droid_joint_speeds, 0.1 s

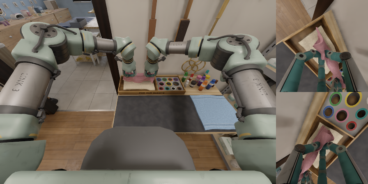R joints 102 18 -109 81 -116 82 41, 636 -85 121, 32 0 -95, -95 0 -32, 2, tips 0 -12 146, 6 4 144, -5 5 144. L joints 107 12 -117 79 -107 74 46, 636 56 123, 32 0 -95, 95 1 32, 3, tips 0 12 143, 7 -5 142, -6 -5 142. Torso joints 269. Base. Head 0 49. Camera 105 0 542, 66 0 -75, 0 -100 0

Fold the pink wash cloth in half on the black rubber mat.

[0.06, -0.18, -0.01, -0.55, 0.44, 0.41, -0.68, 0.79, 0.000, 0.000, 0.000, 0.000, 0.000, 0.000, 0.000, 0.000, 0.000, 0.00, -0.11, 0.05, -0.53, 0.45, 0.48, -0.76, 0.88, 0.000, 0.000, 0.000, 0.000, 0.000, 0.000, 0.000, 0.000, 0.000, 0.000, 0.000, 0.000, 0.00, 0.00, 0.00]
